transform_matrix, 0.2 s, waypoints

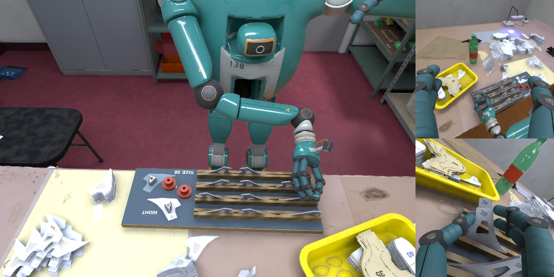R 504 157 86, 96 -2 -27, 15 -81 57, 26, tips 0 -22 146, 12 21 147, -12 21 147. L 405 221 496, 76 -41 -50, -44 -90 7, 126, tips 0 75 145, 12 -74 147, -12 -74 147. Base. Camera 881 -97 716, -67 -4 -74, -5 100 -1
right matrix: 0.230 0.149 0.962 0.504 0.589 -0.808 -0.015 0.157 0.775 0.570 -0.274 0.086; gripper: 0.026; thumb: 0.000 -0.022 0.146; index: 0.012 0.021 0.147; middle: -0.012 0.021 0.147
left matrix: 0.475 -0.438 0.763 0.405 -0.161 -0.896 -0.414 0.221 0.865 0.074 -0.496 0.496; gripper: 0.126; thumb: 0.000 0.075 0.145; index: 0.012 -0.074 0.147; middle: -0.012 -0.074 0.147
base: 0.000 0.000 0.000

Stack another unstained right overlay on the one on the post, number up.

right matrix: 0.231 0.148 0.962 0.508 0.589 -0.808 -0.017 0.158 0.775 0.570 -0.274 0.099; gripper: 0.023; thumb: 0.000 -0.020 0.145; index: 0.012 0.020 0.147; middle: -0.012 0.020 0.147
